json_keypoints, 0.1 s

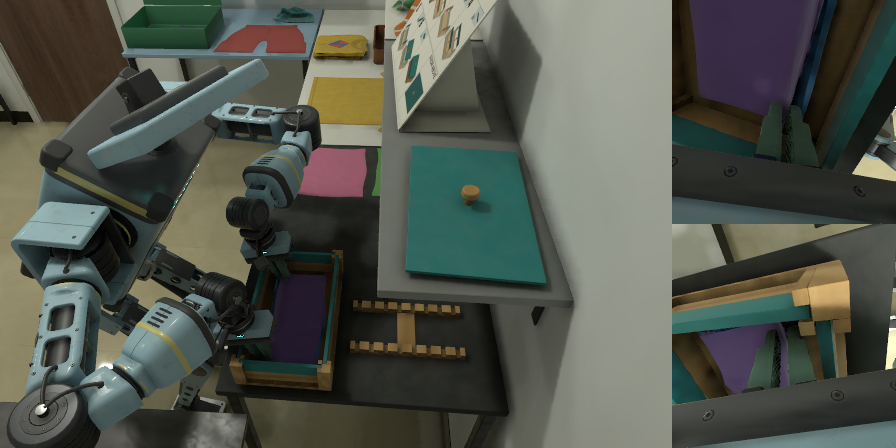R 413 -291 38, 25 1 -97, -97 -4 -25, 9. L 405 -72 39, 26 2 -97, -96 -4 -26, 6. Base. Camera 658 -769 910, -12 71 -70, 99 14 -3
{"right": {"points": [383.3, -292.1, 154.6, 427.3, -290.2, 42.0, 399.2, -291.4, 34.7]}, "left": {"points": [373.4, -74.5, 154.6, 391.9, -72.9, 35.3, 417.1, -71.8, 42.1]}, "base": [0.0, 0.0, 0.000]}

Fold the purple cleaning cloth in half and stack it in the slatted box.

{"right": {"points": [386.2, -292.1, 154.6, 434.1, -289.6, 43.0, 398.1, -291.6, 33.7]}, "left": {"points": [375.0, -74.5, 154.6, 388.0, -73.0, 33.9, 423.9, -71.4, 43.5]}, "base": [0.2, 0.1, 0.000]}
